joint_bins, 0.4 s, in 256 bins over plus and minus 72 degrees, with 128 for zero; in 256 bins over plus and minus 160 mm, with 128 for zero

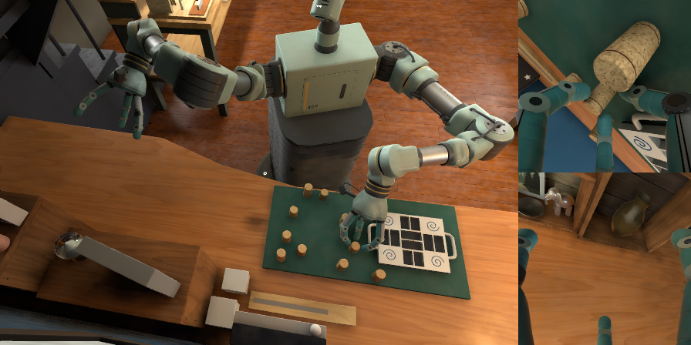R joints 133 18 55 129 50 136 104, 202 -617 268, 69 -53 -49, -61 -79 -2, 142, tips 0 -82 147, 71 41 147, -71 41 147. L joints 93 22 -86 112 -146 87 -142, 554 -29 42, 55 -33 -77, -66 39 -64, 36, tips 0 26 147, 22 -13 146, -23 -13 147. Torso joints 238. Base. Camera 754 -289 849, -50 3 -87, 16 99 -5

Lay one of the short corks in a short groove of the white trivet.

128 128 128 128 128 128 128 255 128 128 128 128 128 128 128 128 128 128 128 128 128 128 128 128 59 128 128 128 125 130 129 131 129 129 128 128 128 128
